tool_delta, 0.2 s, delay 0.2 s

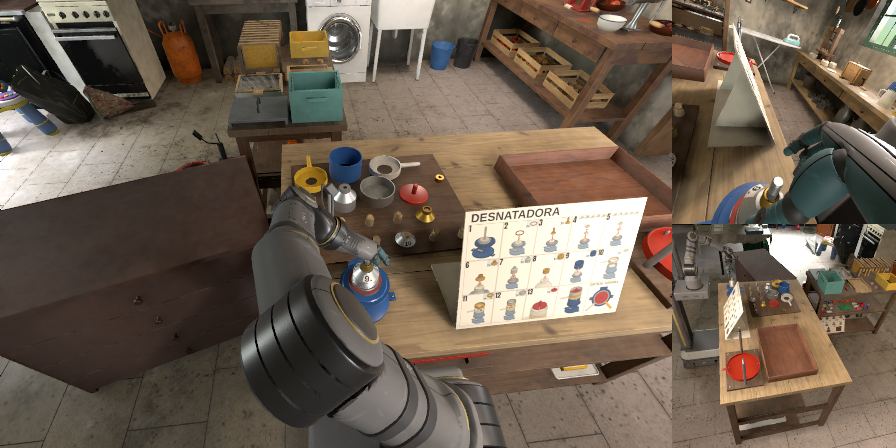R 72 540 386, 25 90 36, 84 -1 -54, 50, tips 12 -3 104, 13 82 106, 5 37 62. Base. Head -6 49. Camera 741, 0 75 66, 100 0 0

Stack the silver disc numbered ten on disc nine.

R571505565499500500499t500500500i500500500m500500500 B500500500
